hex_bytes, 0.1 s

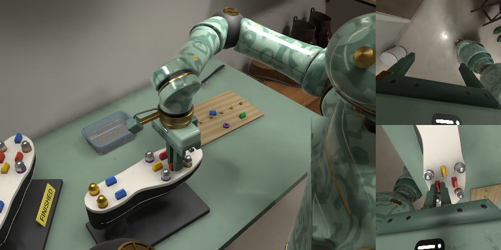R -14 605 572, 0 100 -1, -59 1 81, 11. L 43 487 -128, 0 100 0, 23 0 97, 110. Base. Camera 787, 1 66 75, 100 -2 0

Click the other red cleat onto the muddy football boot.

7FF7FF81C800800800FFF800800800800800800000800800800
